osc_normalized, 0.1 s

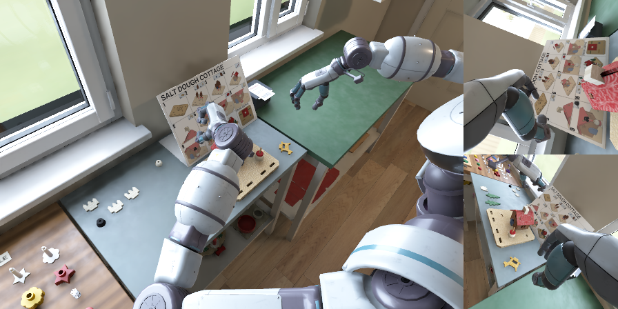R 611 -350 202, 1 0 -100, 76 64 1, 45, tips 21 25 153, 30 91 155, 6 91 154. L 798 44 212, 69 18 -70, -60 69 -41, 27, tips 24 -26 133, 25 -91 135, 9 -55 92. Base. Camera 226 533 926, 42 -50 -75, -72 -69 6

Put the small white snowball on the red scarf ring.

[0.000, 0.000, 0.000, 0.000, 0.000, 0.000, 0.23, 0.000, 0.000, 0.000, 0.000, 0.000, 0.000, 0.000, 0.000, 0.000, 0.027, 0.040, -0.007, -0.070, 0.072, 0.050, 0.55, 0.000, 0.000, 0.000, 0.000, 0.000, 0.000, 0.000, 0.000, 0.000, 0.000, 0.000, 0.000]
